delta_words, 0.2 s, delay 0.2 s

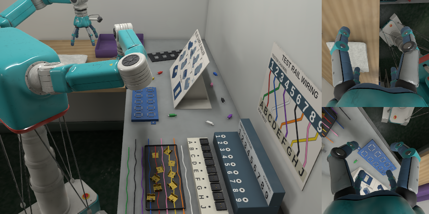R -140 643 1106, 0 100 -1, -15 1 99, 91, tips 0 -55 123, 50 0 123, 0 50 123, -50 0 123. L -380 594 1424, 0 100 0, 73 0 -69, 126, tips 0 73 123, 73 0 123, 0 -73 123, -73 0 123. Base. Camera 870, 1 58 82, 100 -2 0

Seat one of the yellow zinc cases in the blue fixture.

R right 41 down 30 near 46 cw 28 close 30t500513500i481500500m500481500r519500500 L right 0 tipaway 0 B500500500
